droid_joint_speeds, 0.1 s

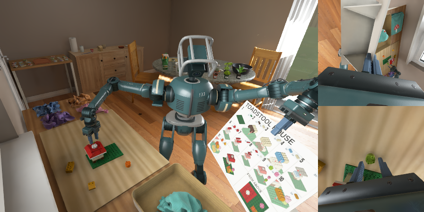R joints 77 105 -90 97 -88 77 -84, 277 -597 58, 0 0 -100, -97 26 0, 42. L joints 132 39 -112 50 138 -99 34, 541 279 430, 13 -48 -87, 24 -83 50, 3. Torso joints 301. Base. Camera 1102 -116 828, -86 -7 -50, -10 99 3

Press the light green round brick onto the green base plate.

[-0.05, -0.04, -0.08, -0.05, 0.00, -0.12, 0.01, 0.62, 0.00, 0.00, 0.00, 0.01, 0.00, 0.00, 0.00, 1.00, 0.000, 0.000, 0.000, 0.00]
